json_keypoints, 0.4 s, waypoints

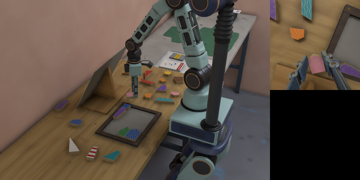R 382 -50 71, -1 0 -100, -58 82 0, 40. Base. Camera -345 1352 1086, 39 -75 -54, -89 -46 -1
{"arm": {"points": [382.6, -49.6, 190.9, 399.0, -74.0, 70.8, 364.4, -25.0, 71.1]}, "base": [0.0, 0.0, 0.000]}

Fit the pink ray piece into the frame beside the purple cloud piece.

{"arm": {"points": [374.8, 4.9, 191.0, 375.5, -21.2, 70.7, 371.9, 33.0, 71.2]}, "base": [-0.3, -0.1, 0.000]}
